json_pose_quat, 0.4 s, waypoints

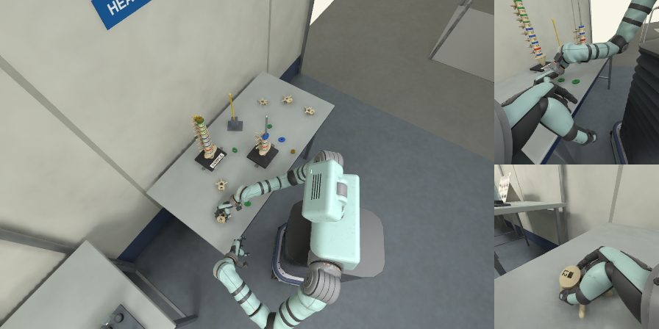R 551 -11 718, 7 71 -70, 100 -10 0, 27, tips 13 11 104, 13 64 105, 6 37 56. L 387 117 794, -52 -25 -82, -42 91 -1, 41, tips 13 -3 104, 13 -76 106, 5 -36 62. Base. Camera 295 316 2056, 12 -45 -89, -98 -19 -4
{"right": {"position": [0.551, -0.011, 0.718], "rotation": [0.260, -0.684, -0.619, -0.285], "gripper": 0.027, "thumb": [0.013, 0.011, 0.104], "index": [0.013, 0.064, 0.105], "middle": [0.006, 0.037, 0.056]}, "left": {"position": [0.387, 0.117, 0.794], "rotation": [0.293, 0.203, -0.932, 0.072], "gripper": 0.041, "thumb": [0.013, -0.003, 0.104], "index": [0.013, -0.076, 0.106], "middle": [0.005, -0.036, 0.062]}, "base": [0.000, 0.000, 0.000]}

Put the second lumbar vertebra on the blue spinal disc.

{"right": {"position": [0.553, -0.010, 0.768], "rotation": [0.262, -0.676, -0.632, -0.273], "gripper": 0.012, "thumb": [0.013, 0.019, 0.103], "index": [0.013, 0.056, 0.104], "middle": [0.006, 0.038, 0.053]}, "left": {"gripper": 0.040, "thumb": [0.014, -0.003, 0.104], "index": [0.012, -0.076, 0.106]}}
